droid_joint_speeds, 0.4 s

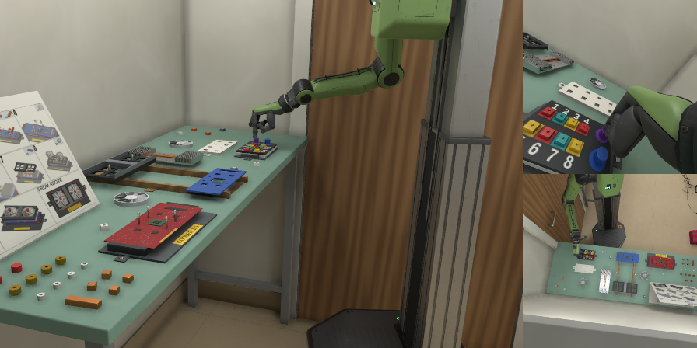R joints -18 31 99 -32 46, 437 -357 48, 29 1 -96, 90 -35 27, 0, tips 21 44 80, 17 50 125, 6 44 75, -10 40 66. Torso joints 824. Base. Camera 422 1506 454, 0 -96 -28, -100 -1 3

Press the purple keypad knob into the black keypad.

[0.01, -0.02, -0.05, 0.04, -0.02, 1.00, 0.000, 0.000, 0.000, 0.000, 0.000, 0.000, 0.000, 0.000, 0.000, 0.000, 0.000, 0.000, 0.000, 0.000, 0.000, 0.000]
